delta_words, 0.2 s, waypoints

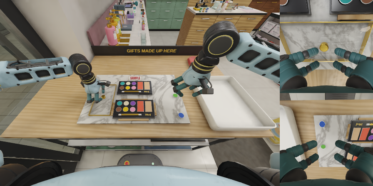R 198 323 248, 0 100 0, -100 0 0, 37, tips 19 -27 111, 19 27 111, -19 27 111, -19 -26 111. L -232 442 312, 0 100 0, -2 0 -100, 32, tips 19 24 109, 19 -24 109, -19 -24 109, -19 24 109. Base. Head 0 52. Camera 481, 0 79 61, 100 0 0

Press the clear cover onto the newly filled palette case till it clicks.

R right 0 open 1t500500500i500500500m500500500r500500500 L right 0 open 1t500500500i500500500m500500500r500500500 B500500500
